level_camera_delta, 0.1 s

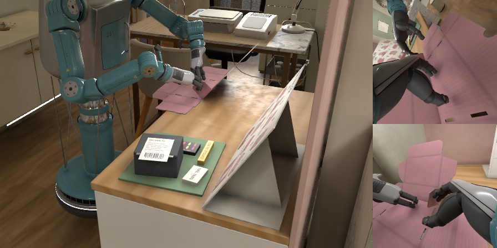R 15 601 1462, 21 65 73, 95 5 -31, 60, tips 15 10 124, 21 85 125, 4 84 125. L 72 643 1591, 34 94 1, 18 -8 98, 70, tips 15 -4 124, 21 -88 126, 4 -90 125. Base. Camera 1486, 0 47 88, 100 -1 0

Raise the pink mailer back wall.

R512502522491494505499t500500500i501498500m500499500 L498515501505500500506t500500500i506487498m500499500 B500500500
